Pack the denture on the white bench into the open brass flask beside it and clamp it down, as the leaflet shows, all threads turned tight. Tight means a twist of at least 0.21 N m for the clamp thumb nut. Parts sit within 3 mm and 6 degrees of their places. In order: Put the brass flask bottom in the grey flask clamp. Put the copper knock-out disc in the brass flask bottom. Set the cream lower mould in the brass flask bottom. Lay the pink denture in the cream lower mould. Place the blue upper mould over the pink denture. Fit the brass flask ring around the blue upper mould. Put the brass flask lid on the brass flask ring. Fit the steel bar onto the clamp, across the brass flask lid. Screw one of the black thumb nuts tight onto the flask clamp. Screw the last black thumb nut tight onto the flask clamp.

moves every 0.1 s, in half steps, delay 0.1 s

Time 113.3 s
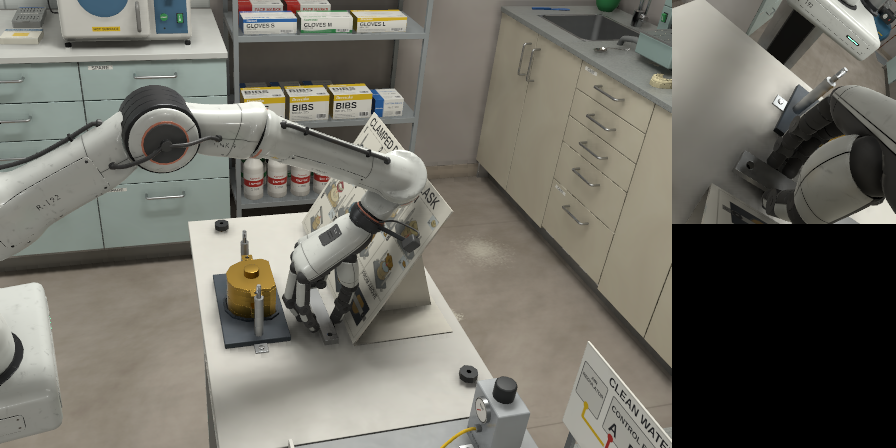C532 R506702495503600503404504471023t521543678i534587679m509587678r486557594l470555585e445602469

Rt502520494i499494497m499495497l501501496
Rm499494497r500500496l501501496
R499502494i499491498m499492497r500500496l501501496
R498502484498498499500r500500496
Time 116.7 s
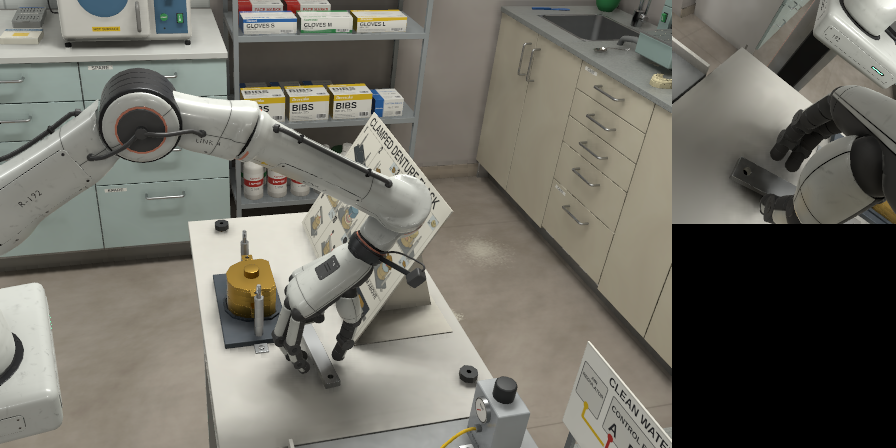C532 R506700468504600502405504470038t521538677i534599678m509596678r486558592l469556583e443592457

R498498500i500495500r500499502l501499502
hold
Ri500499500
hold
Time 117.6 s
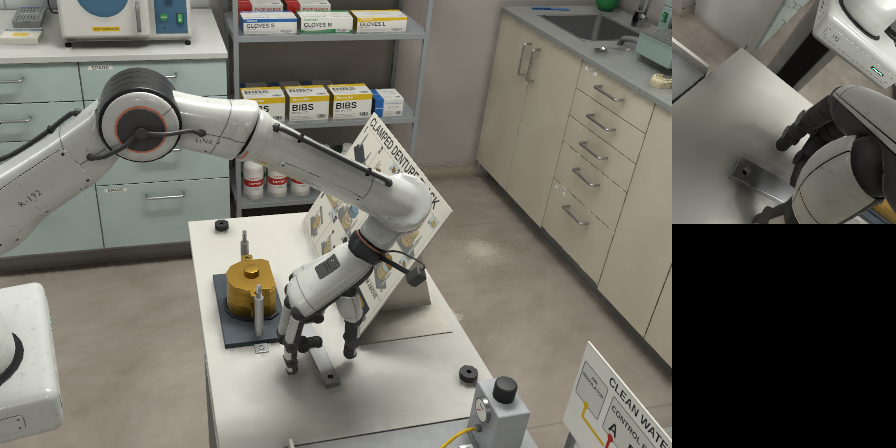C532 R506700468504600502405504470075t521502679i527634680m508563633r486557594l470555585e443592457

Ri494515496m501497477
Rm501499492
Rm500501496
hold
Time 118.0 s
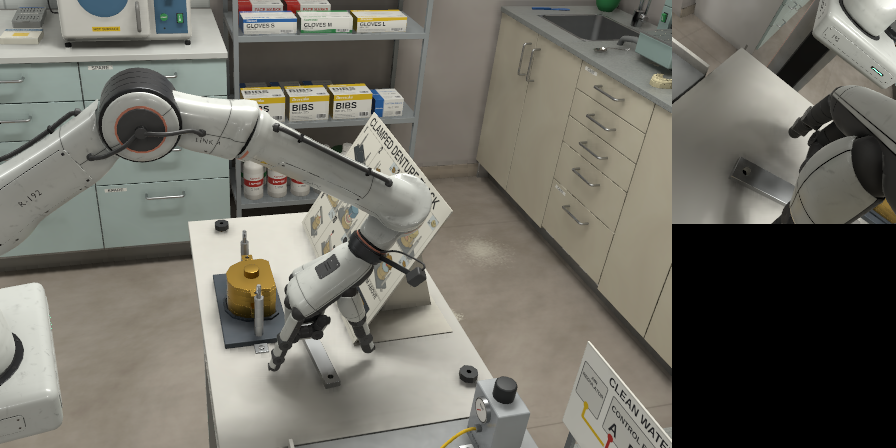C532 R506700468504600502405504470099t521485675i521649676m509561608r486557594l470555585e443592457

Rm500501498
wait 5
R500496498t500504501i500488502
R498492499t500510501i500483502
R498490500t500512501i500484501
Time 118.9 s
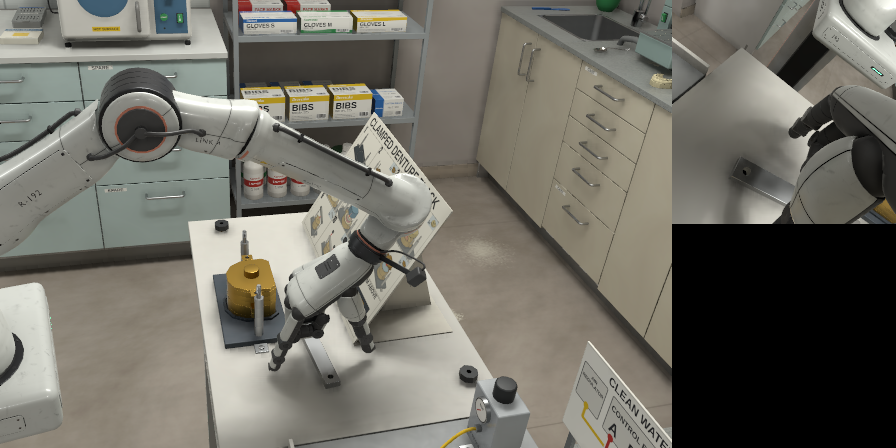C532 R506700468504600502405504470093t521487676i521641678m509562606r486557594l470555585e443591457

R498490500t500513500i500488500
R498488500t500512500i500488500
R498486500t500512500i500488500
R499486502t500513500i500488500
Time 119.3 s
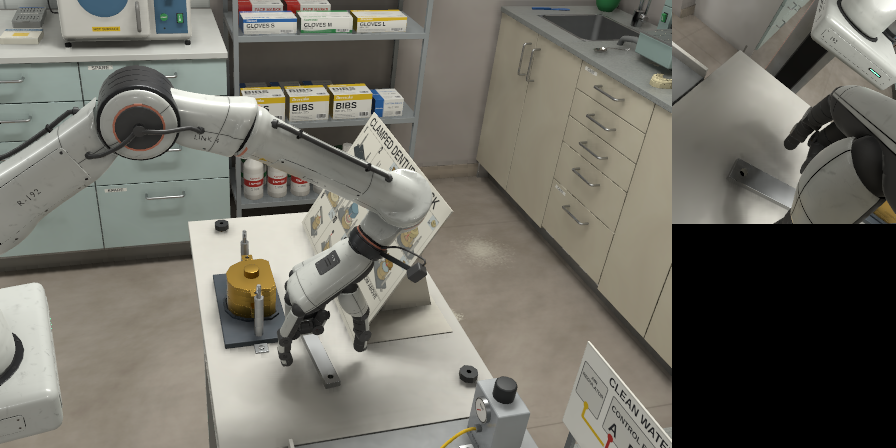C532 R506697469504600502405504470067t521504677i522622678m509562606r486557594l470555585e442590457

R497486503t500512500i500488492
R495486505t500511500i500488485
R495486505500500502500t501509496i502489480
R496488507t500510488i502490486
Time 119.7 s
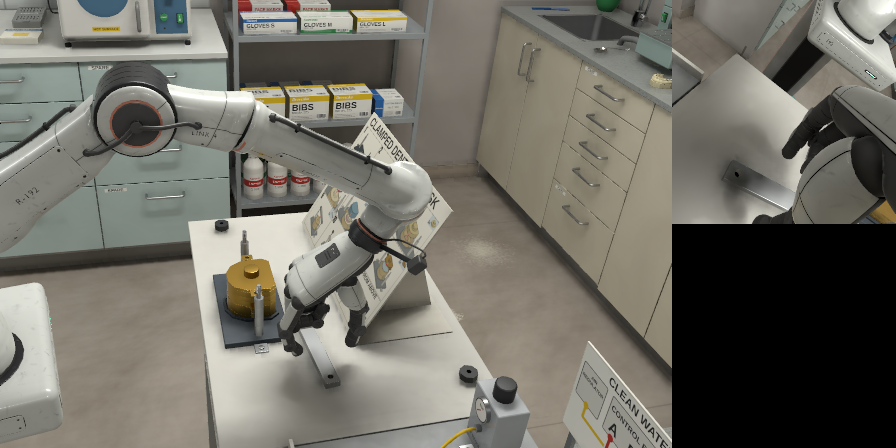C532 R506695470504600502405504470044t521518676i522605666m509562606r486557594l470555585e442590457

R496492507498498500500t501510482i501496493
R496492509498498500500t500506486i500497499
R496494509t501506489i500497500
R496496509500498502500
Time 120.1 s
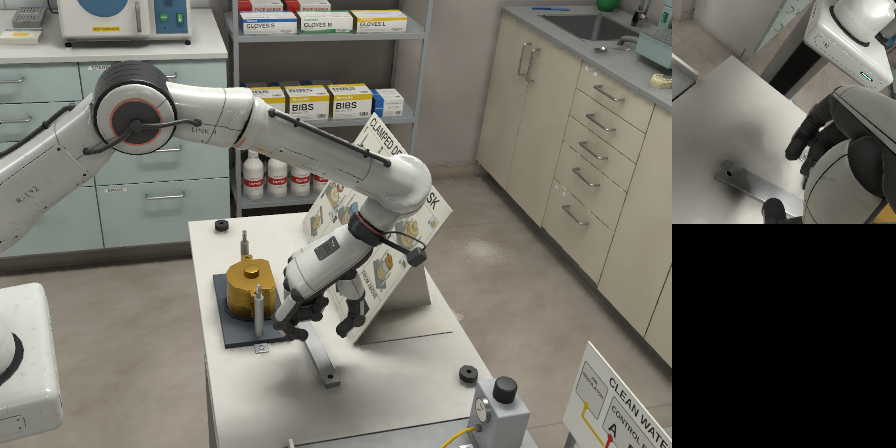C532 R505693472503600502405503469029t523530659i524598656m509562606r486557594l470555585e441590458

R494498510t501503497
R495500512t501502499
R495502512t500503500
R495502512500498500500t500502500
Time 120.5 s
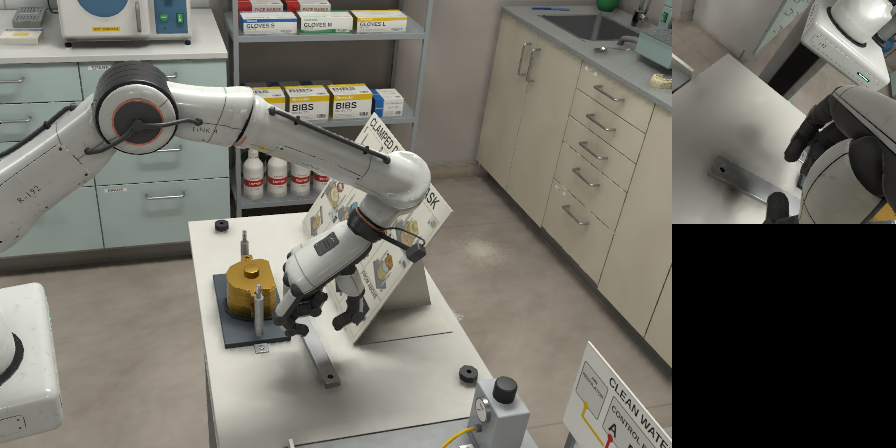C532 R504693474502600502405502468024t524534655i524596656m509562605r486557594l470555585e441590460

R495504512499498502500t500504499i500497499m500500498r500500498l500500499
R493508512t500502500i500499500m499500500r501500500l501500500
R495510512500498502500t500502500i500498500m500500499r500500499l500500499
R494510510i500501501m500500501r500500501l500500501
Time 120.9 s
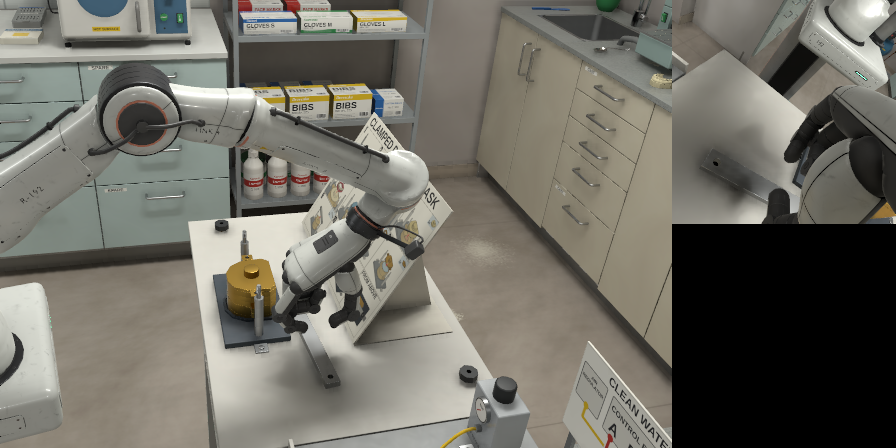C532 R503695477501600501405501467019t524537654i524594656m508562605r486557593l470555584e442592461

R494512510500498500500i500501500
R494514510
R496516509
R498516507
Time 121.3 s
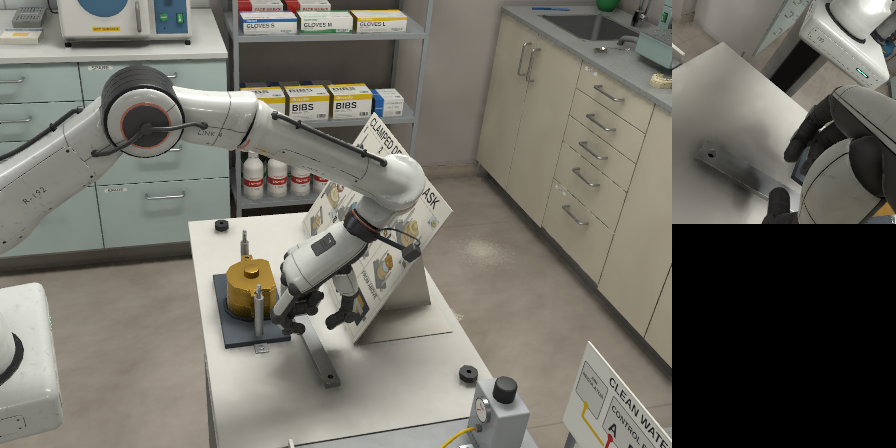C532 R503698479500600501406500466019t524538654i524595656m509562605r486557594l470555585e442593463

R497514505
R497512503500500500500
R496512501
R498510500
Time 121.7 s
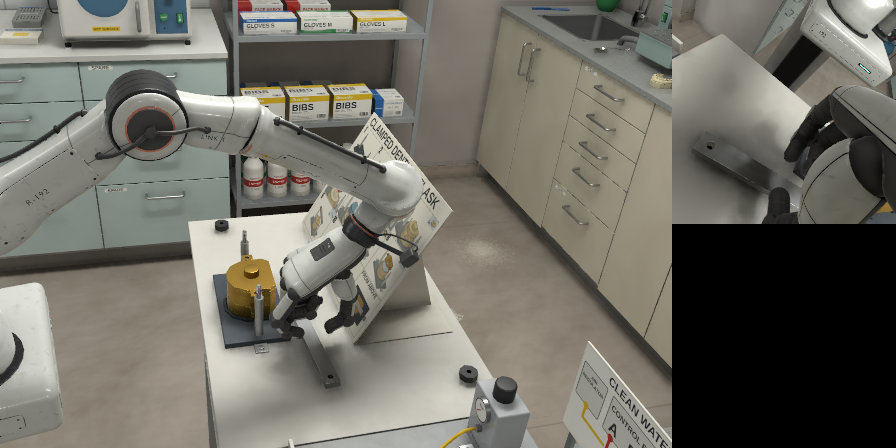C532 R502701481500600500406500466019t524538654i524595656m509562605r486557594l470555585e443595464

R498510500
R498508500500498500500
R498508499
R500506498
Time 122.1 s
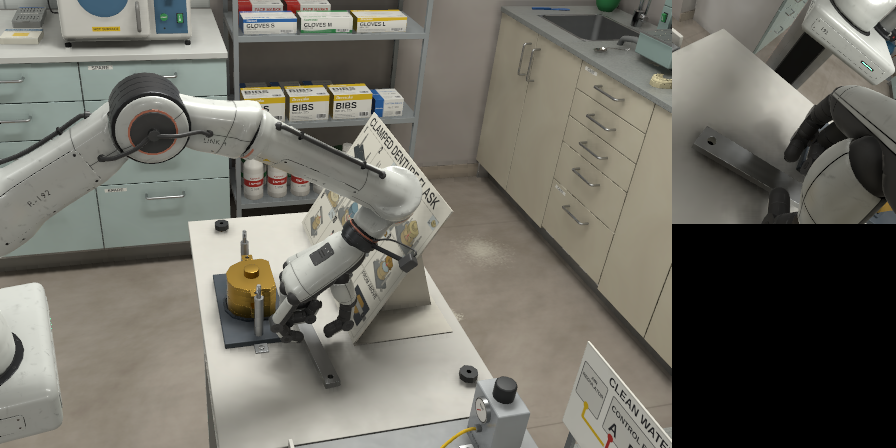C532 R502704481500600500406500465019t524538654i524595656m509562605r486557594l470555585e444596464

R500504498
hold
hold
hold
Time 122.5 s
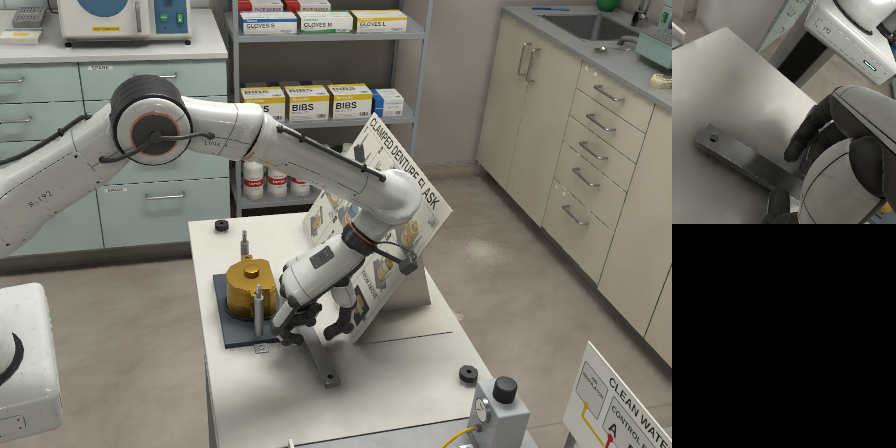C532 R502705481500600500406500465019t524538654i524595656m509562605r486557594l470555585e444596464

R498508499500498502500
R497516497
R498520499
R498514499502498500500
R498508499
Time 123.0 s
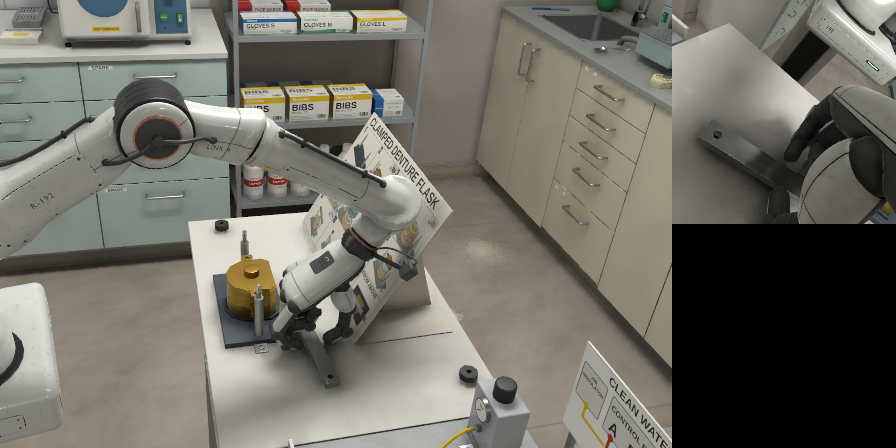C532 R502708481499600501407499464019t524538654i524595656m509562605r486557594l470555585e445598465

hold
hold
Rt501505500i500496501
hold
R500500498500500500500i500496501
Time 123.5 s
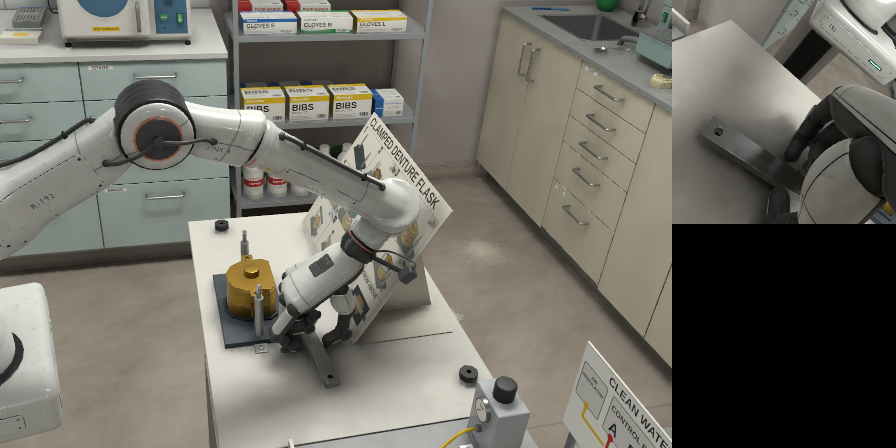C532 R502708481499600501407499464016t524540654i524594656m509562605r486557594l470555585e445598465

Rt500499500i501495500
Rt500497500
Ri501495500
Ri500496501
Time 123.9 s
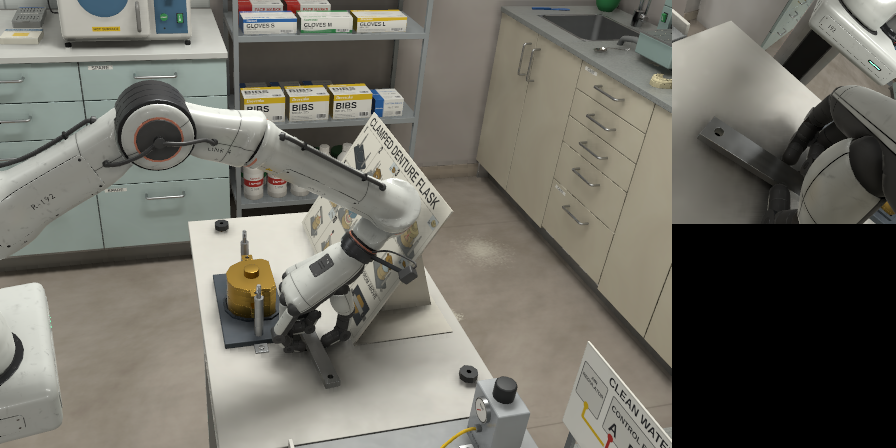C532 R502708481498600501407499464014t524540655i525589656m509562605r486557594l470555585e445598465

Ri500496501
Rt500503500i500499500
Rt501509498i501495498m500500498r500500497l501501498
Rt501514495i502490494m500500495r500500496l501501496
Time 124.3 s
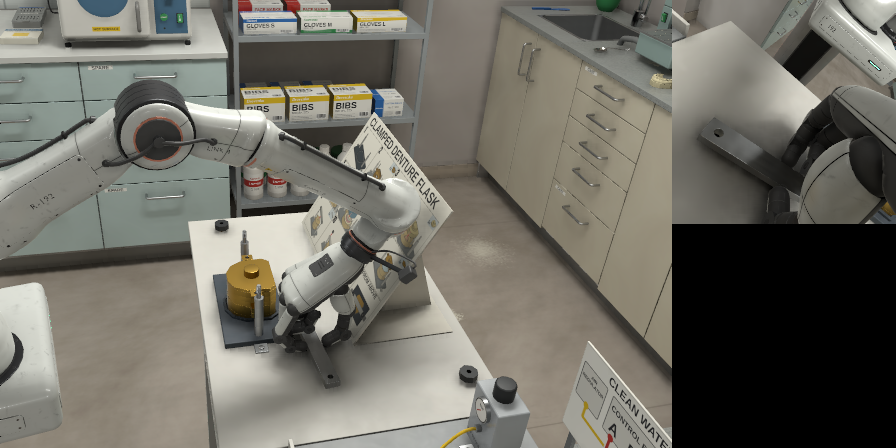C532 R502708480499600501407499464012t524541655i525587656m509562605r486557594l470555585e445598465

Rt502517493i503485492r500500496
R500486498i502486493m500500495r500500496l501501496
R498462499t501516494i502485493m500500496r500500496l501501496
R493428504i502484493m500500496r500501496
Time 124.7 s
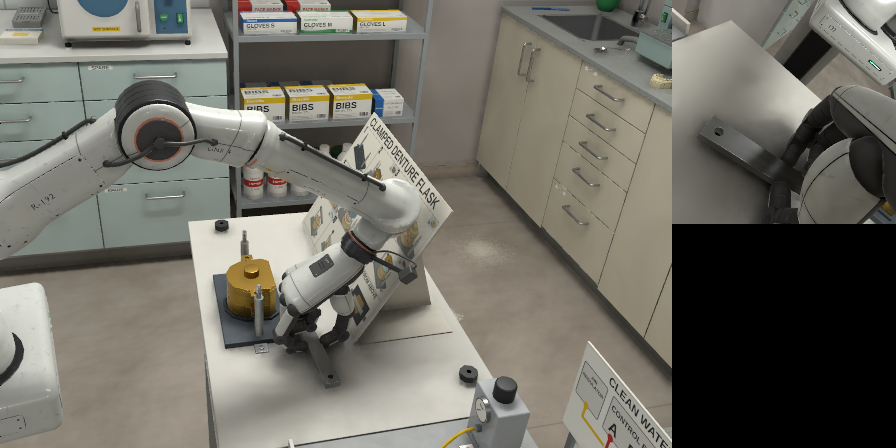C532 R502707481498600501407499464008t525544654i525586656m509562599r486557589l470557580e444597464

R483396513500502500500m500500496r500501496l500501497
R467382525500504500500i503484492m500500496r500501496l500501497
R450386540498506500500t502516493m500500496r500501496l500501497
R433400554498506500500m500501496r500501496l500501497
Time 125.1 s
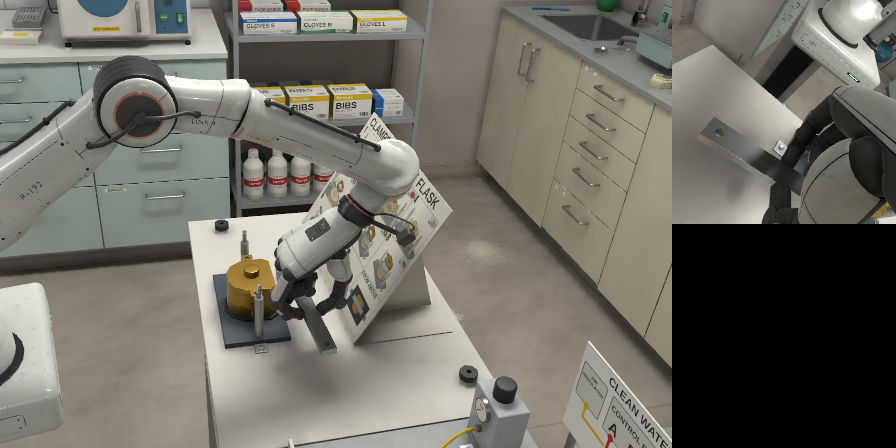C532 R497686484499600502406500465008t524544655i525586656m509562594r486558583l470558576e435585464

R418416567498508500500
R409444571500508502500m500502498r499502498l500501498
R412474568500508502500
R428502556500508502500
